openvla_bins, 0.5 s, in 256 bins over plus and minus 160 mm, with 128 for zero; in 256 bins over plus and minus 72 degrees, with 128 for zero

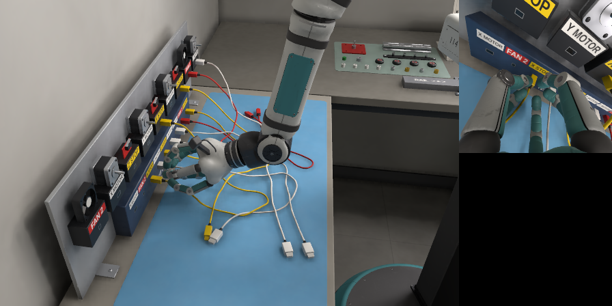R -132 42 989, -90 24 37, 31 -24 92, 27, tips 0 -21 145, 17 -5 144, 13 18 145, -12 19 145, -21 -9 145. Camera 688, -1 -81 -59

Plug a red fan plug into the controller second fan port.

202 71 157 128 151 123 66 128 126 128 130 127 128 129 129 128 127 129 128 127 128 128
